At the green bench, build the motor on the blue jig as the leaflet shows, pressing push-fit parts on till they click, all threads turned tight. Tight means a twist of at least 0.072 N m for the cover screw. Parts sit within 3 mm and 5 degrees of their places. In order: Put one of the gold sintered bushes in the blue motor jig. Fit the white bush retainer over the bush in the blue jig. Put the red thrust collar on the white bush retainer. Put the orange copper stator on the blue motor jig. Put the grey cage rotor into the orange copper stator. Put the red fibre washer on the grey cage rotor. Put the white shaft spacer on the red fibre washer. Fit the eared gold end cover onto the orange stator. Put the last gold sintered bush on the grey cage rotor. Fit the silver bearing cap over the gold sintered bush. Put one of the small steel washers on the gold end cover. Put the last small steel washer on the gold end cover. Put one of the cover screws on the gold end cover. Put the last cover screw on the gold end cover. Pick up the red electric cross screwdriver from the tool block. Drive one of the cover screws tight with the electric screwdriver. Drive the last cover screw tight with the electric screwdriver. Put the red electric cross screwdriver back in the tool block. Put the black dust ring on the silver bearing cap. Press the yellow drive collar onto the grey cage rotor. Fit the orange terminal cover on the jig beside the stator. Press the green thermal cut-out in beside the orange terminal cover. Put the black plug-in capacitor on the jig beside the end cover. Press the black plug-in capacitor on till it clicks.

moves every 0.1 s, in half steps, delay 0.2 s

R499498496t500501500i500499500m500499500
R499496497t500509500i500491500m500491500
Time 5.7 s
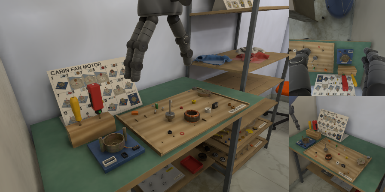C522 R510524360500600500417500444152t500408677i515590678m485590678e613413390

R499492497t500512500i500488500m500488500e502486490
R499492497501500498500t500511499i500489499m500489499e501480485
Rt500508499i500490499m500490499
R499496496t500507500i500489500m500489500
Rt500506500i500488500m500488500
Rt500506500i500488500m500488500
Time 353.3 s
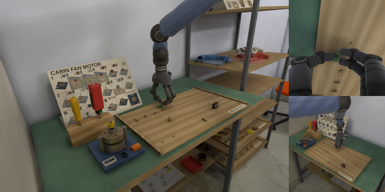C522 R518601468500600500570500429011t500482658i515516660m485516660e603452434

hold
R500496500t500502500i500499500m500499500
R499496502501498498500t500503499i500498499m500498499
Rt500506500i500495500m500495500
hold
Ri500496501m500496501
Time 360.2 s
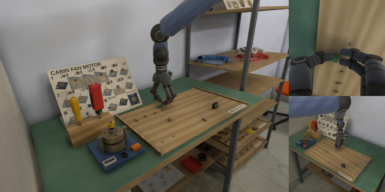C522 R519601468500600500564500423017t500479658i515519660m485519660e603453434

R495496492500530500500
R497498490500522500500
R496504492500512500500
R498510495
R499514497
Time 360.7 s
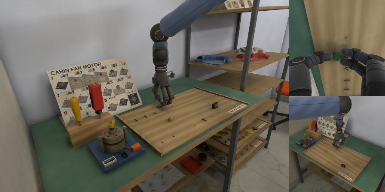C522 R518601466500600500544500410019t500478658i515520660m485520660e605456434

R499514497
R501512498
R501508496
R501502496
hold
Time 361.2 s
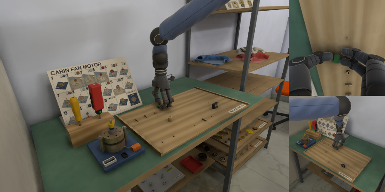C522 R518605467500600500544500410019t500478658i515520660m485520660e604459434

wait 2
Rt500505500i500496500m500496500
Rt500506500i500495500
Ri500495500m500496500
R499498497t500504500i500495500m500496500
Rt500498500i500495500m500501500
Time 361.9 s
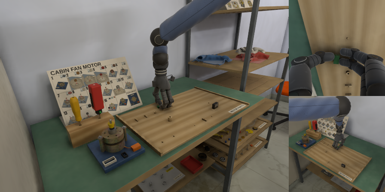C522 R518606466500600500544500410010t500483658i515516660m485516660e604459434

Ri500495500
Ri500495500m500501500
Rt500500501i500498500
Rt500503499i500500499m500499500
Rt500504499i500499499m500497500
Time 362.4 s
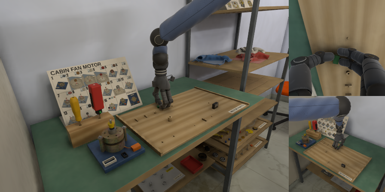C522 R518606466500600500544500410009t500482659i515509660m485516659e604459434

hold
Rt500503499
Rm500497499
Ri500499500
hold
R499496497
R499488497
R499478496
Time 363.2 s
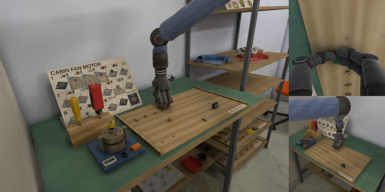C522 R518606467500600500544500410005t500484658i515508659m485516660e604459434

R501472496
R501470498
R498478499
hold
hold
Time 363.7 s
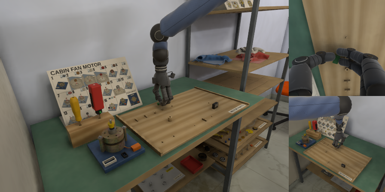C522 R518600467500600500544501410005t500484658i515508659m485516660e605455434

hold
R499488496e489494500
R501478496500502500500
R499476497500512500500
R501482496498524499500
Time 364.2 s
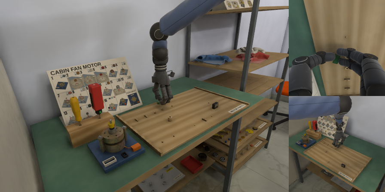C522 R518598467500600500544500410005t500484658i515508659m485516660e605453434

R501482498501534498500
R499482497501540498500
R499482496500546500500
R499482497500552500500
R503482499500560500500
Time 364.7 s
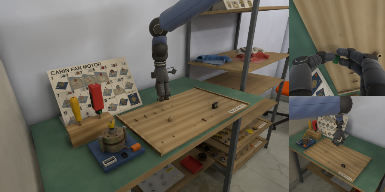C522 R518594466500600500513500401005t500484658i515508659m485516660e608455434

R503482499500564500500
R509486499501568498500e513516498
R513492498501570498500e511518500
R515494499501570498500e518522498
R515492499500570500500e517522500
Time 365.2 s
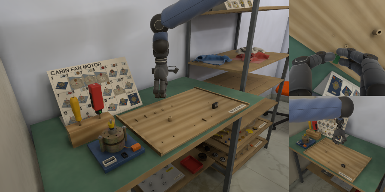C522 R520591467500600500454500411005t500484658i515508659m485516660e613458435

R515494499500570500500e520524499
R515492499500570500500e513522500
R513494498500572500500
R515492499500572500500
R515494499501570498500
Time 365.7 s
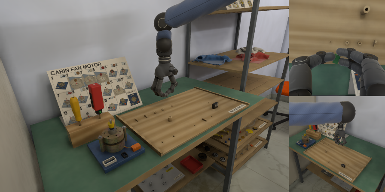C522 R524590467500600500409500458005t500484658i515508659m485516660e619463434

R515492501501568498500
R515492499500568500500e513516498
R518494498500566500500e518512498
R515492499500560500500
R515492501500554500500
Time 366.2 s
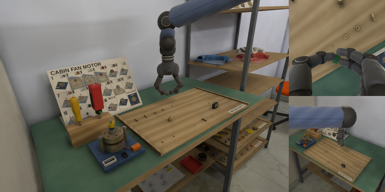C522 R528589468500600500402500521005t500484658i515508659m485516660e625467434

R513492500500546500500e509504499
R513496498501540498500e502486501
R513494498501534498500e499486502
R511492498499528502500e508498501
R513494498493518508500
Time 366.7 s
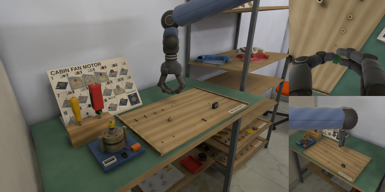C522 R532588469500600500419500559005t500484658i515508659m485516660e628466434

R515496499488510515500
R517496500482508521500i500499500m500496498
R517496500479508529500
R518498498474510535500
R517496500473510539500
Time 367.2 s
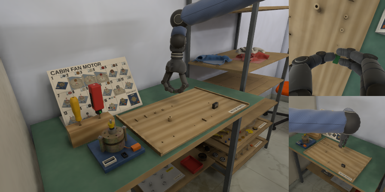C522 R536588469485598488428497569005t500484658i515507659m485516660e641469432

R521498501470510547500
R521500501468512552500
R523500500467512556500
R523500500467512560500
R522502499470510559500
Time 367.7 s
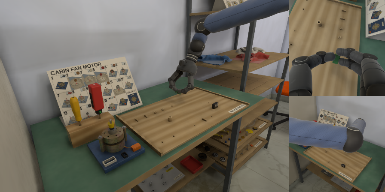C522 R540588469446577467438490578004t500484658i515507659m485515660e663481425

R520506499474508559500
R511510498477508556500
R507516498481506551500
R503520497484504543500
R501520496487504536500
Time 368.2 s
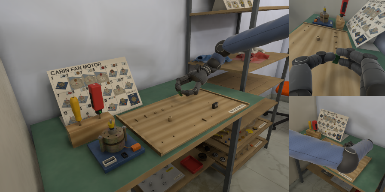C522 R543589469416535459451481585004t500484658i515507659m485515660e671500416

R499526496494504523500
R499534496
R498528495
R498520495
R501508498
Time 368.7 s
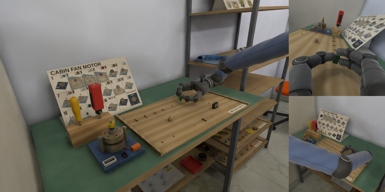C522 R543596469411517459456478587004t500484659i515507659m485515660e666511413

hold
hold
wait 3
R498496495
hold
hold
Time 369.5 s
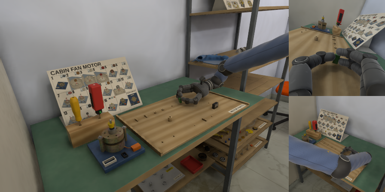C522 R543598469410517459456478587004t500484659i515507659m485515660e665512413

hold
R499502497
R499506497499500502500
R499506496
R499504496
hold
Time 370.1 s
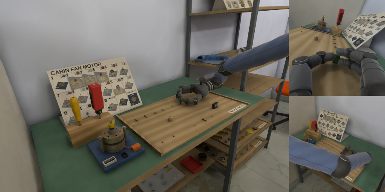C522 R543599469410516459456477587004t500484659i515507659m485515660e664513412

hold
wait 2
R499498497
R499500497
hold
hold
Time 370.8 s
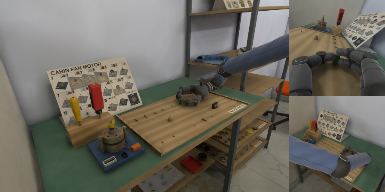C522 R543600469410516459456478587004t500484659i515507659m485515660e663513413

hold
hold
R501498496
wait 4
R499498496
hold
R499498497
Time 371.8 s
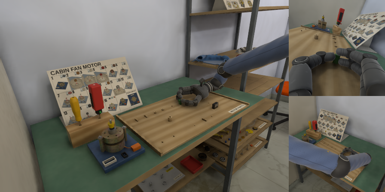C522 R543600469410516459456478587004t500484659i515507659m485515660e663514413

hold
hold
R499496496
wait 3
R499498497
hold
R499498496
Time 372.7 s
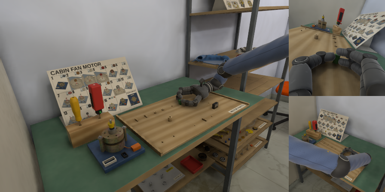C522 R543601469410516459456478587004t500484659i515507659m485515660e663514413

hold
hold
hold
Rt500501500m500498499
Rt500499500m500500501
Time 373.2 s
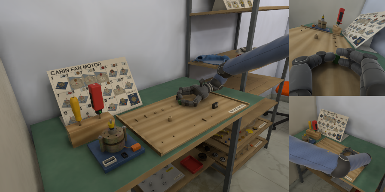C522 R543601469410516459456477587004t500484658i515507659m485515660e663514413

Rt500498500i500502500m500502500
Rt500497500i500503500m500503500
Rt500495500i500508500m500505500
Rt500497500i500510501m500502500
hold
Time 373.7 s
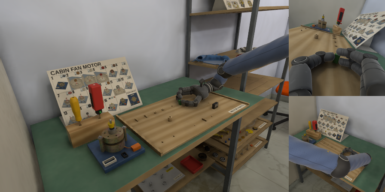C522 R543601469410516459456478587009t500482659i515509659m485517660e663514413

hold
hold
Ri500501500
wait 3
R510492502
R519486507
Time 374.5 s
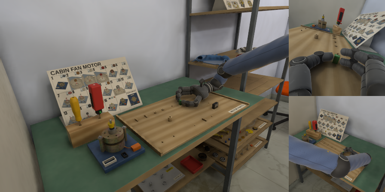C522 R543601469410516459456478587017t500479659i515518660m485519660e663514412

R523470508
R518456504501498498500
R508458501503490492500
R501470498505482485500
R494476500509476482500e421432554
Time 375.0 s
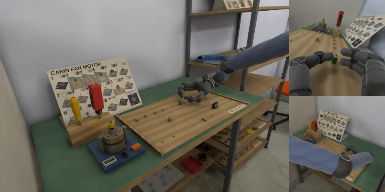C522 R548594471412519457453478586017t500479659i515518660m485519660e666508415

R496482499509474480500e402434553
R494484498511472481500e390432551
R496486499512472479500e384430545
R494486498515468478500e363428542
R495486496519464477500e348426538
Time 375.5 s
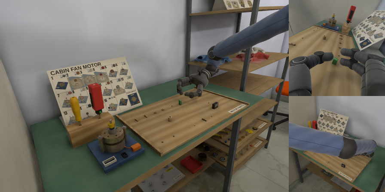C522 R548591471427537442433481572017t500480659i515518660m485519660e647491426

R491484497524458475500e336422529
R491482497529454474500e344418520
R489480494533450474500e355416513
R494482493536448477500
R493484491539446480500
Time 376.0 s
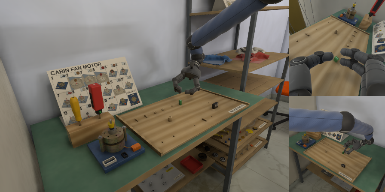C522 R547589471461563433409485539017t500480659i515518660m485519660e616470433

R493488489542446483500e437434498
R492490486545446489500e464446500
R490494486543444492500e491456501
R490496486543444499500e513468505
R491500484544446503500e538478501
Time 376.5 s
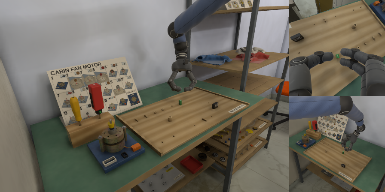C522 R546587470498588452401491487017t500480659i515518660m485519660e608451434

R490492488542446507500e549486505
R492498486538450512500
R496504488533454514500
R498502493527462514500
R498504493521470512500
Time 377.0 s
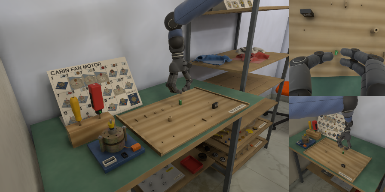C522 R544588468506599488419498441017t500480659i515518660m485519660e623445435

R499508496514480509500
R499510496507488505500
R501506496503496503500
hold
hold
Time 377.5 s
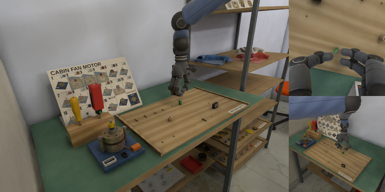C522 R544591468500600500431500428017t500480659i515518660m485519660e629444435

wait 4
R501498498
hold
hold
hold
R501506498500504500500t500501500i500499500m500499500
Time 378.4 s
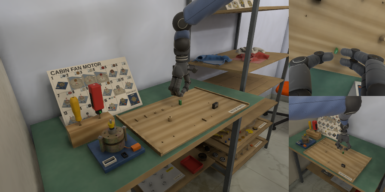C522 R544591468500600500430500428017t500480659i515518660m485519660e630444435

R503516499501510498500t500503499i500498499m500498499
R503526497501516498500t500501500i500499500m500499500
R501528496500516500500t500502499i500498499m500498499
R501528496500510500500t500501500i500499500m500499500e489524502
R501524498e485518501
R499516497t500502499i500498499m500498499
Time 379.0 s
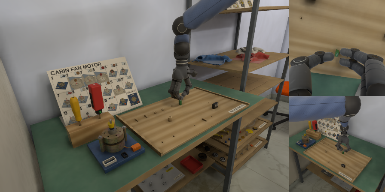C522 R545597468500600500423500436013t500482658i515517660m485517659e628449435

R499510497t500501500i500499500m500500501
R499504496t500500501i500500501m500500501
Rt500499501i500501501
hold
hold
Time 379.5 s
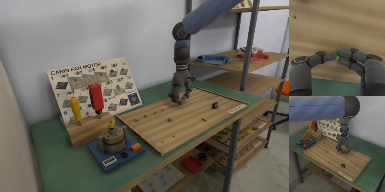C522 R545601468501600500423500436011t500483659i515516660m485517660e627451435

R499498497502502501500t500501499i500499499m500499499
Rt500503499i500498499m500498499
Rt500505500i500495500m500495500
R499496497
Rt500503501i500496501m500495501
Rt500503500i500495500m500495500
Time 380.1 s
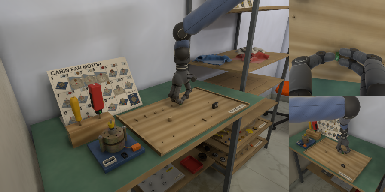C522 R545601468500600500422500437005t500486658i515513660m485514660e627451435

Rt500498500i500495500m500500499
Rt500501498i500500499m500498498
Rt500502498i500500499m500497498
Rm500498499
Rt500503499m500497499
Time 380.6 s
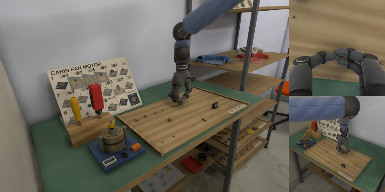C522 R545601469500600500422500437002t500486658i515509660m485512660e627451435

hold
hold
R498484495m500496498
R495470490
R485462477500498500500
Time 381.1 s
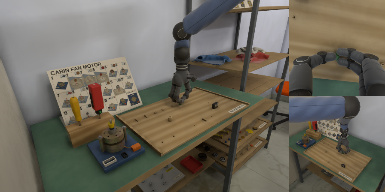C522 R545601468500600500422500437001t500487659i515509659m485512661e628451435

R474462461500496500500
R460468441500496500500e480486501
R449476424500496500500e468488501
R441482412498494499500
R436484406498492499500
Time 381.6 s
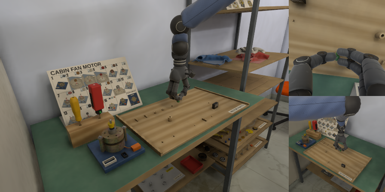C522 R538593459500600501424500435001t500487659i515509659m485512661e625446435

R436486402500490500500
R438488403500490500500
R437488405498490499500
R436488402498490499500
R433486403500490500500e426494492
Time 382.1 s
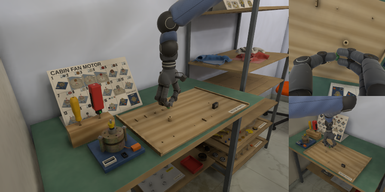C522 R521590434500600501429500429001t500487659i515509659m485512661e612447435

R436486402500490500500e421490490
R435486404500490500500e424496487
R437486405500490500500e425504485
R438490403498490499500e423508483
R434482406500490500500e420504479
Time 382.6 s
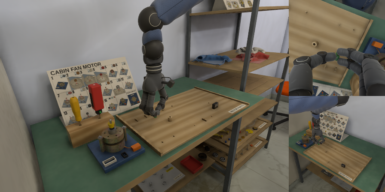C522 R503587409500600501436501423001t500487659i515509659m485512661e591446432

R437490405500490500500e421508477
R437492405498492499500e419510472
R438500407498494499500e419516470
R444508415500494500500e426522471
R456520433499494502500
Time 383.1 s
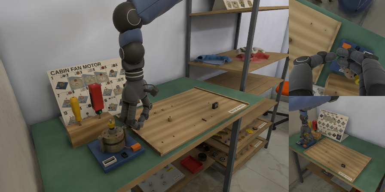C522 R486585384500600500443500418001t500487659i515509659m485512661e568447425

R470534453
R484538473
R493530489
R499518496
hold
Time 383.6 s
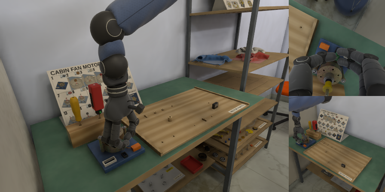C522 R477592371500600500445500416001t500487659i515509659m485512661e558453420

R499498497502498501500
hold
hold
R499504497501498498500
R499508497503496499500e486500493
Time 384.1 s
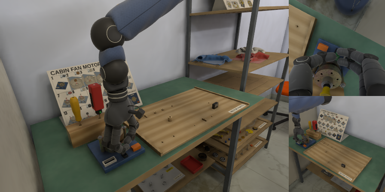C522 R477594371500600500446500416001t500487659i515509659m485512661e558455420

R499510496503496499500
R499506496
hold
hold
hold
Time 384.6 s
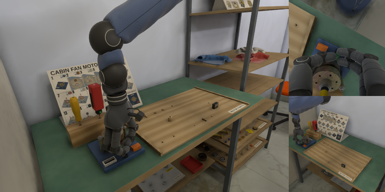C522 R477597371501600501448502415001t500487659i515509659m485512661e555455419

R499500497
R499500497500498500500
R499502497
hold
R501502498
hold
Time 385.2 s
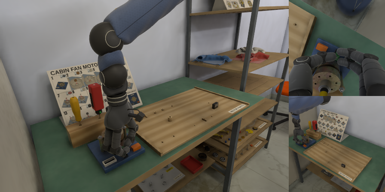C522 R477597371501600501449501414001t500487659i515509659m485512660e555456419

hold
hold
R501496498
R501492498
hold
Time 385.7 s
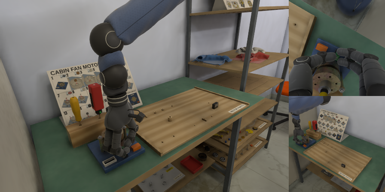C522 R477597371501600501449501414001t500487658i515509659m485512660e556456419

hold
hold
R499498497501500498500
R499500497501502496500
hold
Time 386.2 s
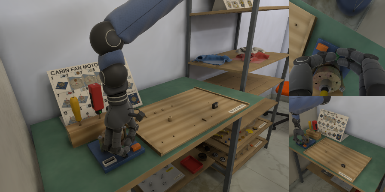C522 R477597371501600501449502414001t500487659i515509659m485512660e555456419

R499500496
R499500496
hold
R499500497
hold
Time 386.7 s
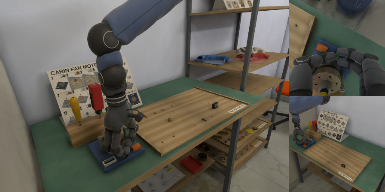C522 R477597371502600502448503415001t500487659i515509659m485512660e554456418

R499500497
hold
hold
R499496497
R499492497
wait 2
